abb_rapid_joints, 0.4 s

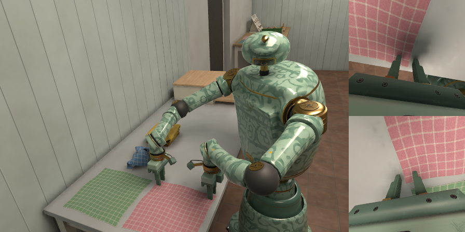R joints 79 16 -77 74 101 -106 -47, 568 -73 793, 3 3 -100, 69 72 4, 28. L joints 92 31 -104 119 99 -94 75, 396 99 793, 3 1 -100, -71 -70 -3, 28. Torso joints 249. Base. Camera 734 858 1558, -24 -87 -43, -95 31 -9
T_ROB_R: MoveAbsJ [78.7,16.3,-76.9,74.5,100.5,-106.2,-46.7], vmax, fine, tool0;
T_ROB_R: g_MoveTo 28.2;
T_ROB_L: MoveAbsJ [91.6,30.7,-104.0,119.3,99.3,-94.2,74.8], vmax, fine, tool0;
T_ROB_L: g_MoveTo 28.3;
Set_torso [248.5];
Set_base [0.0,0.0,0.0];

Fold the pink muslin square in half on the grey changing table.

T_ROB_R: MoveAbsJ [78.6,15.9,-76.8,74.0,100.0,-105.7,-47.1], vmax, fine, tool0;
T_ROB_R: g_MoveTo 25.1;
T_ROB_L: MoveAbsJ [91.4,31.3,-103.9,119.1,99.2,-93.9,73.9], vmax, fine, tool0;
T_ROB_L: g_MoveTo 24.1;
